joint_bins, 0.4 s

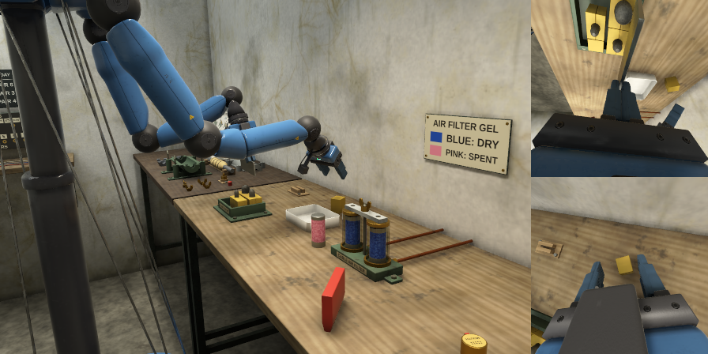R joints -2 24 73 20 -57 -25, 714 -124 142, 61 31 -73, 40 -91 -5, 56. L joints -13 10 109 22 -106 -68, 485 38 191, 10 -39 -92, 100 2 10, 5. Torso joints 811. Base. Camera -24 -1248 451, 39 89 -23, 91 -41 -5

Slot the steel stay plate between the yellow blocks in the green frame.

129 134 99 141 148 95 153 118 118 111 119 139 130 0 128 128 128 128
